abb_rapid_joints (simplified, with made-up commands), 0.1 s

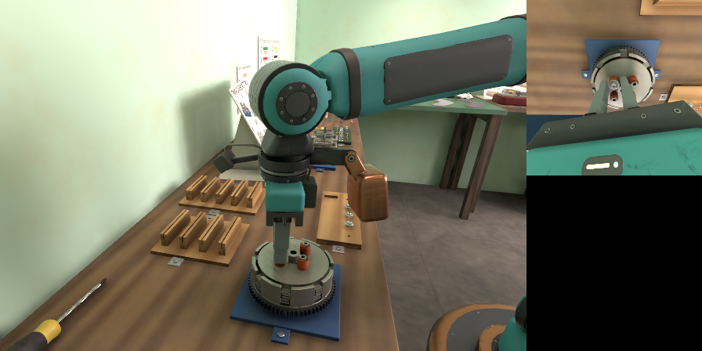R joints -33 9 91 0 80 -168, 643 372 87, 0 0 -100, 35 -94 0, 22. Camera 532 744 371, 32 -86 -39, -93 -36 1
MoveAbsJ [-32.6,9.2,90.5,0.1,80.1,-167.9], v10, fine, tool0;
g_MoveTo 22.4;

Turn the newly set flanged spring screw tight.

MoveAbsJ [-32.6,9.2,90.4,0.1,80.2,-155.9], v10, fine, tool0;
g_MoveTo 0.4;
